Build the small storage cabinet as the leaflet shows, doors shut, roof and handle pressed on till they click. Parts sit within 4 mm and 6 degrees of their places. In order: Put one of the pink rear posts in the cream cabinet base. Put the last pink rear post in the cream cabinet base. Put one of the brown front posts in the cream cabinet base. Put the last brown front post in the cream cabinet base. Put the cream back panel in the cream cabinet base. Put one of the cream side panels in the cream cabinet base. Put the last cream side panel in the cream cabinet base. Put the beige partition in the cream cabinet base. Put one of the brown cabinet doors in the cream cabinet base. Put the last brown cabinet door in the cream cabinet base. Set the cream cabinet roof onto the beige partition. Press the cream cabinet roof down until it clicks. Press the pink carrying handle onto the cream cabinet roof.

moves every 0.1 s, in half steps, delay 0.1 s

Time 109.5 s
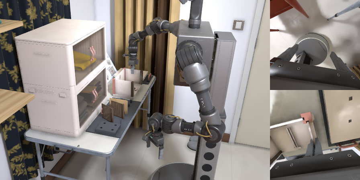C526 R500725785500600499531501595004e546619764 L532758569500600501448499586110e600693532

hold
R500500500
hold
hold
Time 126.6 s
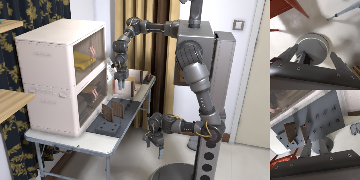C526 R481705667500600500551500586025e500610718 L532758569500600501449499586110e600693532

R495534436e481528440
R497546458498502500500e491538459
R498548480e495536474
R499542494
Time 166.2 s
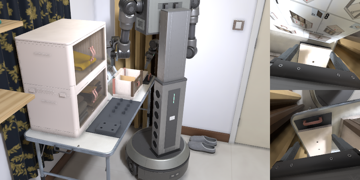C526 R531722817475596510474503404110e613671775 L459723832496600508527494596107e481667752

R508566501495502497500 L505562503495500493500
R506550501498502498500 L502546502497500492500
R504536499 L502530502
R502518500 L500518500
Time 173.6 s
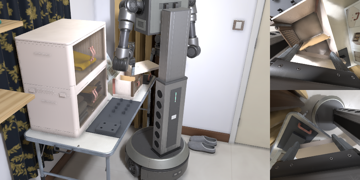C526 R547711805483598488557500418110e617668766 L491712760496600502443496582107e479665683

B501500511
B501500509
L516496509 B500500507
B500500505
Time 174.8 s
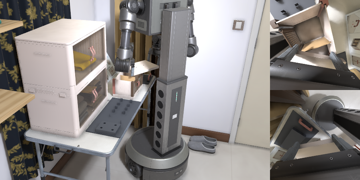C526 R542711805484598487563500422110e615668771 L489712756496600502437496578107e483665679

B501500516
B502500517
B502500517
B502500517
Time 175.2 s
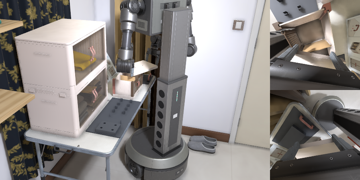C526 R538711805485598486567500425110e613668774 L488712754496600501433496575107e485665676

B501500517
L514498512504502497500 B501500516
B501500514
B501500512
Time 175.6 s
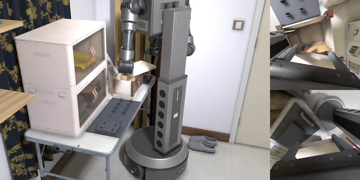C526 R535711805486598485570500429110e610668778 L487713751496600501430496571107e488665673

B501500510
B501500508
B501500505
hold
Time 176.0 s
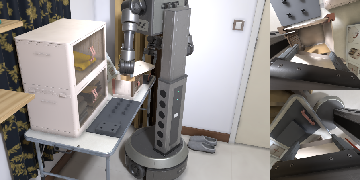C526 R533711804486598485572500431110e609668780 L486713749496600501428496569107e490665671

B500500501
B500500503
B500500505
B501500508
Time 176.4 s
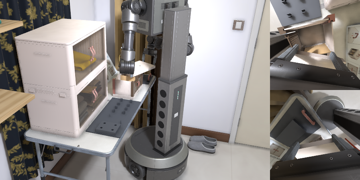C526 R532711804486598485573500431110e609668780 L486713749496600501427496569107e490665671

B501500510
L512496512 B501500513
B501500514
B501500515
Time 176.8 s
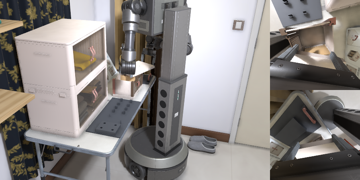C526 R530711804487598484575500434110e607668782 L486712747496600501425496566107e492665669

B501500516
B502500517
B502500517
B502500517
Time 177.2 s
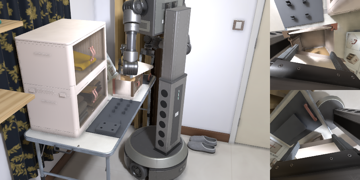C526 R526711803487598484578500437110e605668785 L485712744496600501422496562107e495665667

B501500516
B501500515
B501500513
B501500512
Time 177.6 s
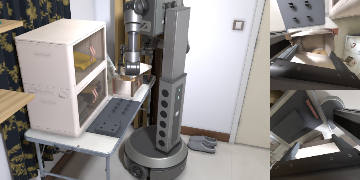C526 R523711802488598483581500441110e602668788 L485712741496600500419496559107e498665665

L511498514 B501500510
B501500508
B501500505
hold
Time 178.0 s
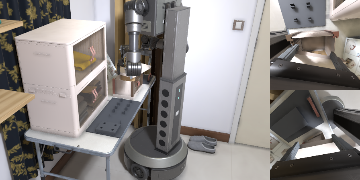C526 R521711801489598483582500443110e600668789 L484712739496600500418496556107e501665663

B500500501
B500500503
B500500506
B500500508
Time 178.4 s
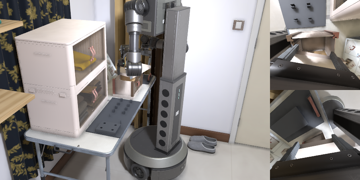C526 R520711801489598483583500444110e600668790 L484712739496600500417496556107e501665663

B501500510
B501500512
B501500515
B502500516
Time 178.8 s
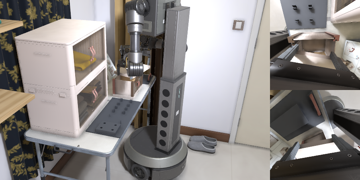C526 R518711800489598482585500447110e598668791 L484712737496600500415496553107e503665661

B502500516
B501500516
B501500517
B502500517
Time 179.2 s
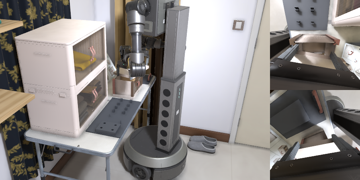C526 R515711799490598482587500451110e595668794 L484712734496600500413496549107e506665660

B502500516
B501500515
B501500513
B501500511
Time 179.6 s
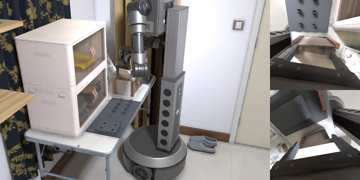C526 R512711797491598481589500455110e592668796 L484712731496600500411497545107e510665658

B501500509
B501500507
B500500504
R493496481 B500500502
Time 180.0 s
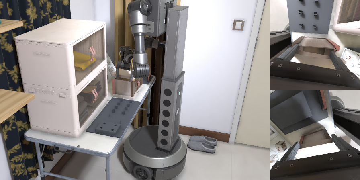C526 R510711797492598481590500457110e590668798 L484712729496600500410496542107e512665657

B500500502
B500500504
B501500507
B501500510
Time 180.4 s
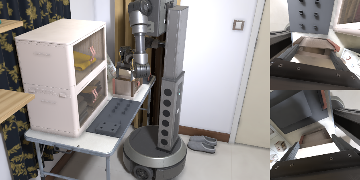C526 R510711796492598481591500458110e590668798 L484712729496600500409496542107e513665657

B501500513
B501500514
B502500516
B502500516
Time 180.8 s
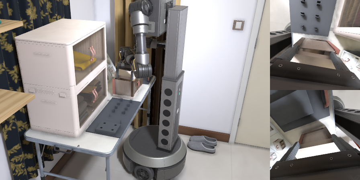C526 R507711795492598481592500462110e587668800 L484712727496600500408496538107e515665655

B501500517
B501500516
B501500516
B501500514
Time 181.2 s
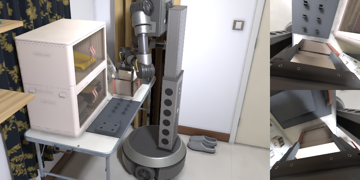C526 R504711793493598481594500466110e584668801 L484712724496600499406496534107e519665654

B501500512
B501500510
B501500508
hold
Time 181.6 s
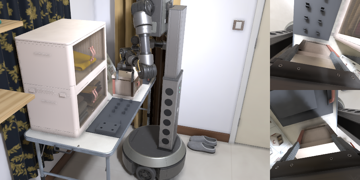C526 R502711791494598480595500470110e581668803 L485712721496600499405496530107e522665653

hold
hold
R498502478 L507504515
R498506476 L508510513
R498508476 L508512513
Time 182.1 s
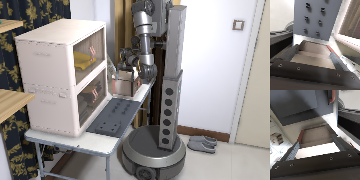C526 R502711791494598480595500470110e581668803 L485713721496600499405496530107e523665653

R496508478 L507510515
R496508480 L505508517
R497508482 L506508519
R496508480 L506508519
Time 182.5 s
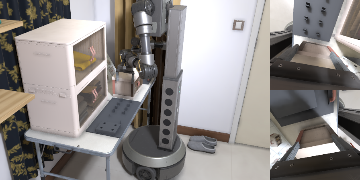C526 R502714791494598480595500470110e581667801 L485716721496600499405496530107e524664652

R494506481 L505508517
R494502479
R496498480 L506500513
R501496492 L503496504
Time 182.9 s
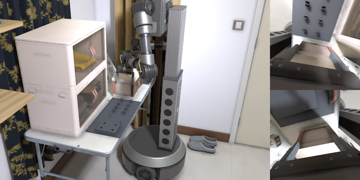C526 R502716791494598480595500470110e582667800 L485718721496600499405496530107e524664653

R502490502 L499490492
R505476505 L500472490501502496500
R502464500 L501458496499500494500
R496470487 L495462519499500494500
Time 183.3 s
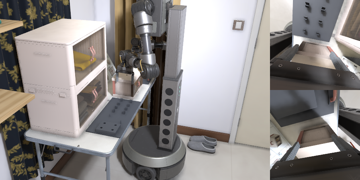C526 R502714791493597478595500470110e582667797 L485715719497600501405497531107e527664653

R487484474 L488478537
R486496470 L485492543
R487500472 L486500537
R494500481 L494502521
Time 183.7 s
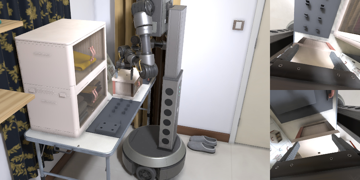C526 R501709787493597478595500469110e580668801 L483710725500600500405500530107e524667660

hold
hold
R500500500 L500498500
hold
